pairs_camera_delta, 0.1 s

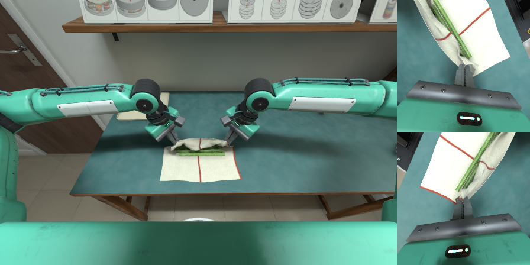R 113 29 537, -23 62 75, -68 -65 33, 3. L -91 29 535, 24 61 76, -66 67 -33, 2. Base. Head 0 50. Camera 1291, 0 -64 -77

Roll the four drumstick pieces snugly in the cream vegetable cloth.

R: position x=+2 y=+13 z=+0 rotation rx=-1.0 ry=+1.1 rz=+2.9 grip=+2 | L: position x=-2 y=+13 z=+0 rotation rx=-0.9 ry=-0.8 rz=-3.4 grip=-2 | base forward=+0 left=+0 turn_left=+0.0 | head pan=+0.0 tilt=-0.1
